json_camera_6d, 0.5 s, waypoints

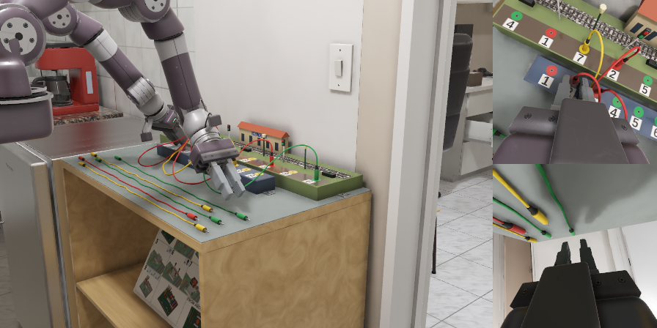R -28 59 1115, 45 80 -40, 80 -17 57, 21. L -198 -71 1557, 39 57 72, 81 16 -56, 21. Base. Camera 408, -1 -96 -27
{"right": {"position": [-0.028, 0.059, 1.115], "rotation": [-0.390, 0.576, 0.719, 0.803, -0.169, 0.572], "gripper": 0.021}, "left": {"position": [-0.198, -0.071, 1.557], "rotation": [0.434, -0.808, 0.398, 0.811, 0.158, -0.563], "gripper": 0.021}, "base": [0.000, 0.000, 0.000]}

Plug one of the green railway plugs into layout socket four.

{"right": {"position": [-0.028, 0.059, 1.115], "rotation": [-0.390, 0.576, 0.719, 0.803, -0.169, 0.571], "gripper": 0.021}, "left": {"position": [-0.260, -0.138, 1.501], "rotation": [0.846, -0.513, 0.141, 0.480, 0.621, -0.620], "gripper": 0.021}, "base": [0.000, 0.000, 0.000]}
